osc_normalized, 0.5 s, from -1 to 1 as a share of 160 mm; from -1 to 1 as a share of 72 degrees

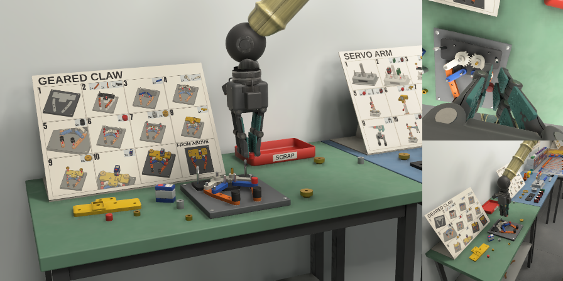R 797 -147 859, 0 0 -100, -58 -81 0, 14. Base. Camera 55 869 1188, 62 -74 -24, -77 -63 -4

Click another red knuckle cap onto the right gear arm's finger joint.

[-0.002, 0.001, -0.187, 0.000, 0.000, 0.000, 1.00, 0.000, 0.000, 0.000]
